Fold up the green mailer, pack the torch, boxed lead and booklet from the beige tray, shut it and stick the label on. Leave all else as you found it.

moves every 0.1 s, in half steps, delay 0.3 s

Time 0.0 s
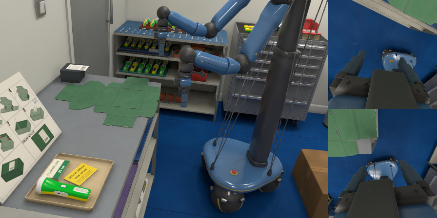C528 R502645691500600500494500600094e575611713 L530667577500600500494500600094e602625607

hold
B501502499
B504506497
B509511494
B514517491
R496502495 B517523488
B521528485
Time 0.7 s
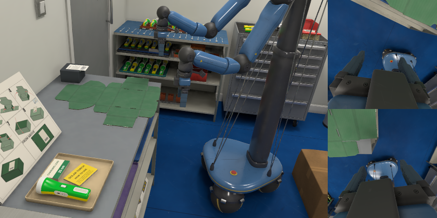C528 R501645691500600500495500600094e574611712 L528667576500600500495500600094e601625606

B525532483
B528536481
B529539479
B532541478
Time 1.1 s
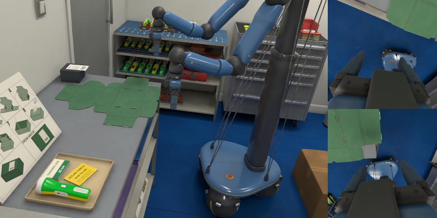C528 R492645685500600500500500600094e566611702 L514667569500600500500500600094e588625595

B533543477
B534544476
B535544476
B535544477
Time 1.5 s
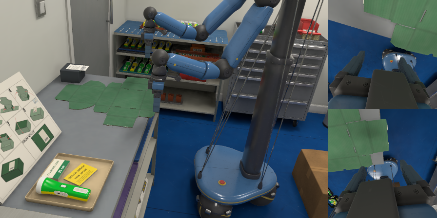C528 R480645677500600500507500600094e555611689 L494667560500600500506500600094e569625581

B533543477
B531541478
B529538480
B527534481
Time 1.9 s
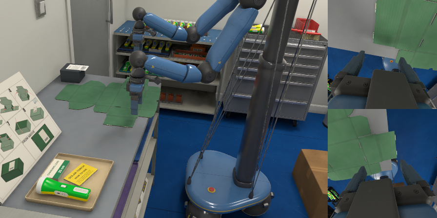C528 R468645670500600500513500599094e545611679 L473667552500600500513500599094e553625571

B524530483
B520526486
B516522489
B512516491
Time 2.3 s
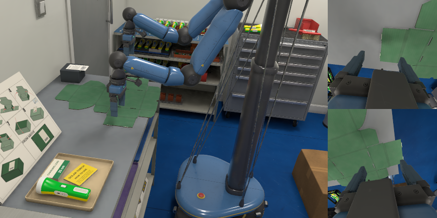C528 R455645664500600500519500598094e533611669 L454667547500600500519500598094e534625560

B507511494
B503505498
hold
hold
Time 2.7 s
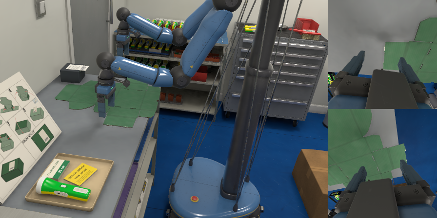C528 R449645662500600500523500597094e525611662 L443667544500600500522500597094e521625553

hold
hold
L499500498
hold
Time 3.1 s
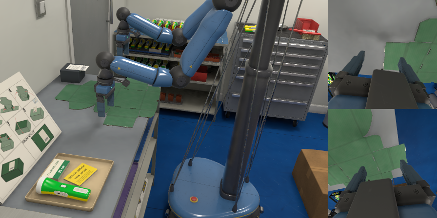C528 R449645662500600500523500597094e525611662 L444667545500600500522500597094e521625553

hold
hold
R497506503500498511460 L488504527500496504460
R490518507500498520460 L474508551501492506460
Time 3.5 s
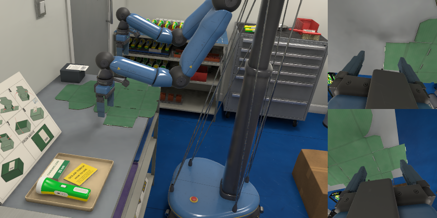C528 R449645662500600500522500597094e525611662 L443667544500600500522500597094e521625553

R489538514500496509460 L471510559501492508460
R487558521502492495500 L471510559501492508460
R481572526503490497460 L471514559501492508460
R477578528502490505460 L469516558501492508460
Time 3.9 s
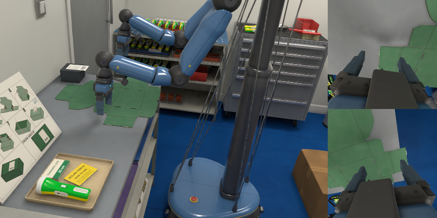C528 R447650663493600500521502598092e528614663 L439668553496600500518501598077e520624556

R478580525502490510460 L471524552503492507460
R478580520500492511460 L475532546503494507460
R480582513501494508466 L480544529501496506473
R481580506 L484552514
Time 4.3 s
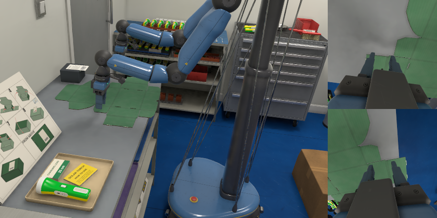C528 R443664668492600501514500599041e527613664 L433672564491600501512501599034e518623559

R487560499 L490546507
R495534498 L496532502
R499514498 L502516499
hold
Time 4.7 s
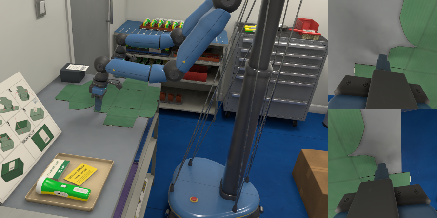C528 R439683671489599501510500599000e524611666 L428683570488599501510500600000e515622562

hold
hold
R500508500 L499508503
R497514499 L497514503502500499500
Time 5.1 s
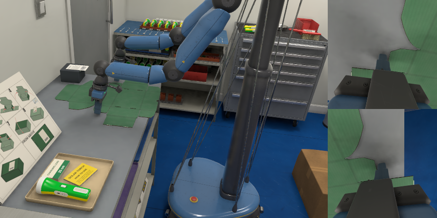C528 R438685670488599501510500599000e524610666 L428685570487599501510500600000e515622562

R496510491 L500510509
R500502485 L502502514
R499502483 L503502516
R499502487 L501502513
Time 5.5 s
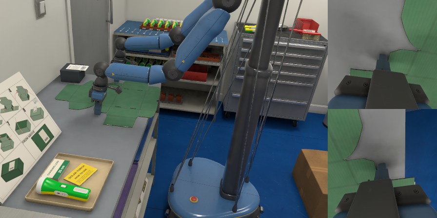C528 R438687670488599502510500599000e523610666 L428687571488599502510500600000e515621562

R499498494498500501500 L499498507
R498494496 L500494504
R498486495 L501486506
R501476493 L502478505
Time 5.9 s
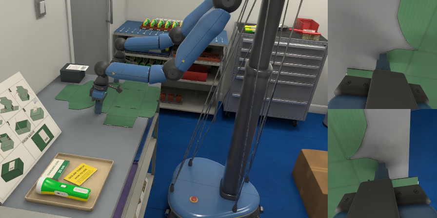C528 R438687668488599502510500599000e523610664 L428687573488599501510500600000e515621563

R502472490 L501472508
R500470489 L503470512
R498468486 L503468516
R498472486 L502474514
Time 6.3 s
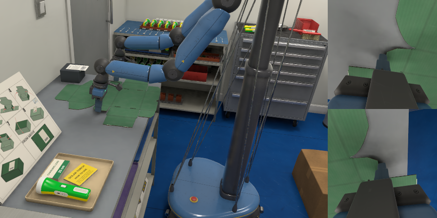C528 R438683667488599502510500599000e524611664 L428683573488599501510500600000e515621563

R501494502 L499494498
R501518517 L496516482
R502538519 L496536482
R500544511 L499544492
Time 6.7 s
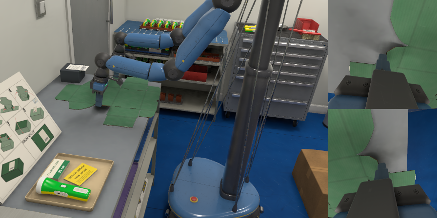C528 R438678666488599501510500599000e525611663 L429678575488599501510500600000e515621564

R500528504 L501526502506500499500
R500508500 L502498510513500499500
R502500499 L502474514519500498500
L504460520523500497500
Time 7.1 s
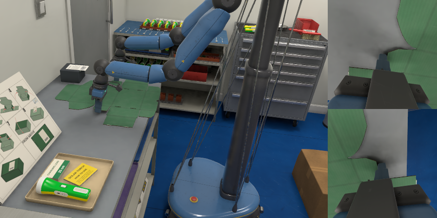C528 R438686669488599501510500599000e523610665 L428686573488599502510499600000e515621563

L505454531521500497500
L505456541514500498500
L506466554508500499500
L506476563
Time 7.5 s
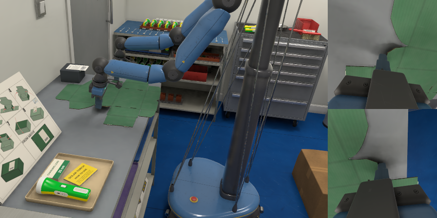C528 R438686669488599501510500599000e523610665 L429678577490598518510483598000e515621561

L507490565
L507502560
L507516556
L505528550
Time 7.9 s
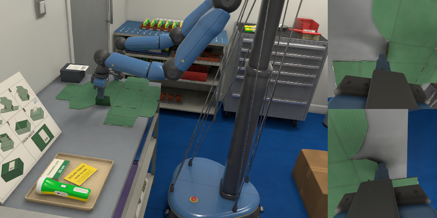C528 R438686669488599501510500599000e523610665 L430672590490597522510479597000e515621565

L503538542
L504542533
L503540521
R499498498 L502532510
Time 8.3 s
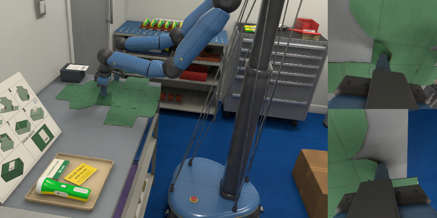C528 R438686669488599501510500599000e523610665 L431678601491597522509479597000e514620569

R499494494494500501500 L502522504
R499488487487498501500 L501512502
R499478483481498502500 L501512502
R498466477475500502500
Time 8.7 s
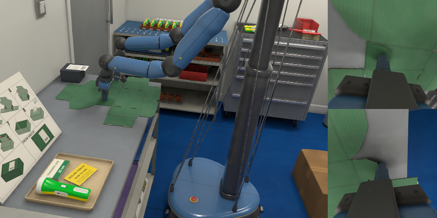C528 R438685668487599499510502599000e523610665 L431685604490597522509479597000e514620570

R495460465478500501500
R495460454485500500500
R494466442
R491478436496498500500
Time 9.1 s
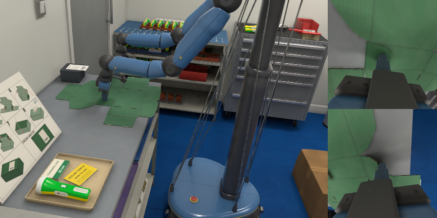C528 R438679665486598486510516598000e525611667 L431685604490597521510480597000e514620570

R490490437
R491504440
R493518444
R493528449
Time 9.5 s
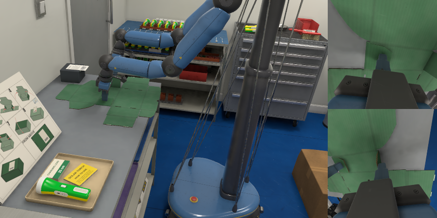C528 R437672651486597481509521597000e525611662 L431685604490597522510479597000e513620570

R493538459 L502504499
R494542467 L503490497
R497540479 L505454482
R499530487 L509420465
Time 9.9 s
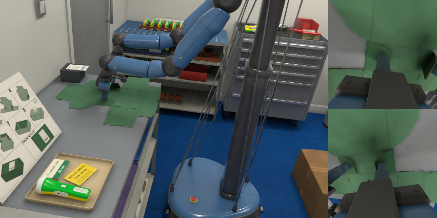C528 R435678640486597481509521597000e522609658 L432685604490597522510479597000e514620570

L519420444497500499500
R503490503 L528440424494502496500
R507456516 L533470411489502496500
R515424533 L536494403487500495500
